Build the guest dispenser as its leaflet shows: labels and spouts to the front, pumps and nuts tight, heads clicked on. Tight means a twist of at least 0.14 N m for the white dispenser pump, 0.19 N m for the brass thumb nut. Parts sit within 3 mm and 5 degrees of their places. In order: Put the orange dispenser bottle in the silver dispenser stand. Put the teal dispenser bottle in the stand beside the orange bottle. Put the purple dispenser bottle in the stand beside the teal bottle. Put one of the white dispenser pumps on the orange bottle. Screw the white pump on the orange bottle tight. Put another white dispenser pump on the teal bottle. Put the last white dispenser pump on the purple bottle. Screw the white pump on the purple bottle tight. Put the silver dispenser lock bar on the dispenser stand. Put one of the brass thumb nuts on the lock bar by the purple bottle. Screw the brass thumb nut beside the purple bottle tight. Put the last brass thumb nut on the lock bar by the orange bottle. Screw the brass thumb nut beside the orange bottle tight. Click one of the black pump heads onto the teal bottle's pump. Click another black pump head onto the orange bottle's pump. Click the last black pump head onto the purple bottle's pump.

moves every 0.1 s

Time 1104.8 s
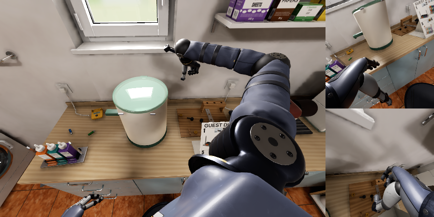C547 R538602410501600496566502575031t516515609i516578610m506544575r490540566l478539560e585548343 L434654257533594507493510401096t515512623i521394624m504394625r487393622l472396602e457626166 E456547

R542554499499519500500t500503497i500499497m500499500r499500500l501500500
R543553498499518500500t500502499i500498498m500500499r500500499
R542553497500518500500t501507499i501493497m500500497r500500497l500500498
R541554496500519500500t500500499i500500499m500500501r500500501l500499500
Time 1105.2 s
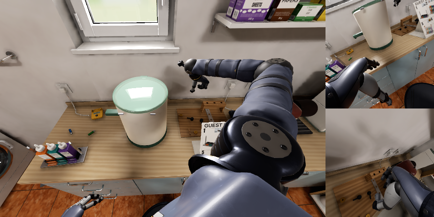C547 R554623409500600495582503557027t516518608i516576609m506544574r490540565l479539559e587551341 L434654257533594507493510401096t515512623i521394624m504394625r487393622l472396602e457626166 E456547

R541554496500519499500m500500502r500500501l500500501
R541554495501518499500m500500502r500500502e491506507
R540554493501517500500
R539553492502517500500
